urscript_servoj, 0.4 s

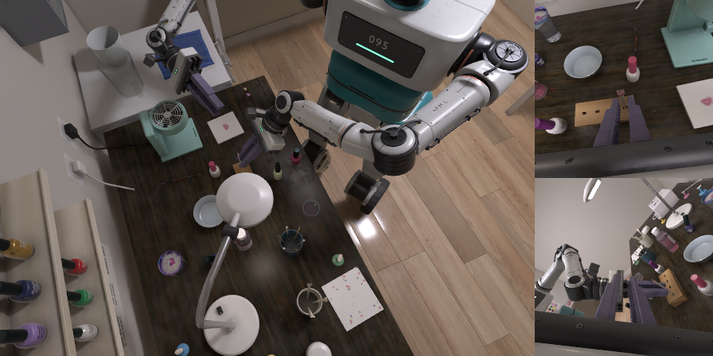R joints 70 87 -88 92 -9 69 -43, 425 -292 236, 21 95 -22, 41 -28 -87, 18. L joints 87 -11 -109 88 -132 64 86, 454 -198 74, 53 -30 -80, -50 -87 0, 14. Torso joints 325. Base. Camera 755 174 994, -30 -27 -91, -61 79 -4
servoj([1.2194, 1.5104, -1.5400, 1.6137, -0.1525, 1.2024, -0.7441]) # right
rq_move(219) # right
servoj([1.5167, -0.1956, -1.9074, 1.5394, -2.3091, 1.1099, 1.5044]) # left
rq_move(226) # left
set_torso([0.325])
set_base([0.000, 0.000, 0.0000])

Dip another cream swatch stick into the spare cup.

servoj([1.2196, 1.5098, -1.5398, 1.6137, -0.1530, 1.2019, -0.7433]) # right
servoj([1.6067, -0.0902, -1.8537, 1.7840, -2.2648, 1.2261, 1.6039]) # left
rq_move(200) # left
set_base([0.000, 0.000, -0.0003])
